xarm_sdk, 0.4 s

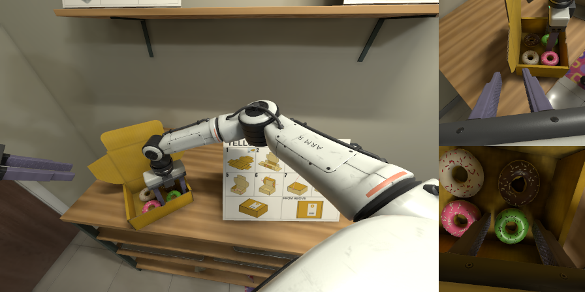R 527 -40 838, -1 0 -100, 5 -100 0, 76. L 619 214 1040, 18 -67 -72, -97 -26 0, 39. Base. Head -29 39. Camera 145 -41 1375, 68 -37 -63, -48 -88 0
right.set_servo_cartesian([527.0, -40.2, 838.4, 179.8, 0.4, 2.6])
right.set_gripper_position(508)
left.set_servo_cartesian([618.7, 213.8, 1039.7, -180.0, -43.9, -75.1])
left.set_gripper_position(259)
base.move(0.0, 0.0, 0.0)
head.move(-28.7, 38.9)

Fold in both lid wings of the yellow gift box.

right.set_servo_cartesian([526.7, -40.3, 848.5, 179.8, 0.3, 2.6])
left.set_servo_cartesian([618.5, 213.6, 1039.8, -180.0, -43.9, -75.1])
